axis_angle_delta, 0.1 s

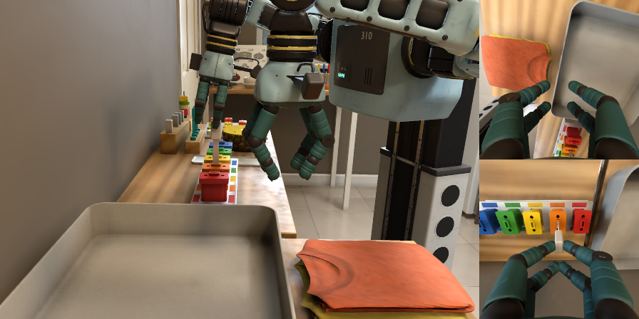R 478 22 194, 18 -3 -98, 33 94 3, 6, tips 18 -11 130, 19 11 130, -19 5 129, -19 -5 129. L 467 362 200, 0 0 -100, 99 -16 0, 25, tips 19 21 131, 19 -21 131, -19 -20 131, -19 21 131. Base. Camera 702 835 367, -32 -90 -29, -94 34 1

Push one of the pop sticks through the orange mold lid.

right position: 0.0 0.0 -3.1; gripper: 0.0; thumb: 0.0 1.3 -0.6; index: 0.0 -2.3 -1.2; middle: 0.0 -1.6 -0.9; ring: 0.0 1.6 -0.9
left position: 0.0 0.0 0.0; gripper: 2.5; thumb: 0.0 -0.1 0.0; index: 0.0 0.0 0.0; middle: 0.0 0.0 0.0; ring: 0.0 -0.1 -0.1
base: 0.0 0.0 0.0
